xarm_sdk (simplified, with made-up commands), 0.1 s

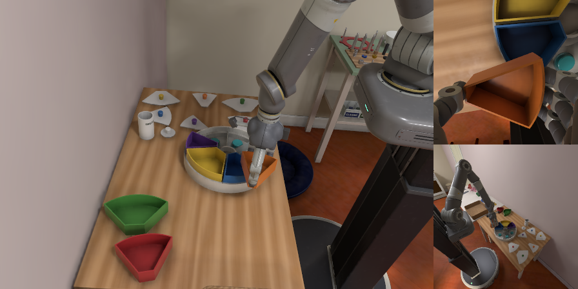R 403 96 133, 0 0 -100, -14 -99 0, 104, tips 0 -66 176, 30 57 178, 0 61 178, -30 57 178. Camera 493 829 812, 4 -76 -65, -99 -13 9
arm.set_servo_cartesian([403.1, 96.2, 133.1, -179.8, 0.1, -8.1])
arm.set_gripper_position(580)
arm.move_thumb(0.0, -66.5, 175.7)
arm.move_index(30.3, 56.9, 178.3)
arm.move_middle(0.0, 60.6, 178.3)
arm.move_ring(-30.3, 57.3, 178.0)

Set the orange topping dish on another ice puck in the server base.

arm.set_servo_cartesian([420.6, 36.3, 132.8, -180.1, 0.1, -11.4])
arm.set_gripper_position(499)
arm.move_thumb(0.0, -53.8, 176.5)
arm.move_index(30.3, 49.5, 178.6)
arm.move_middle(0.0, 55.4, 178.7)
arm.move_ring(-30.3, 50.7, 177.8)
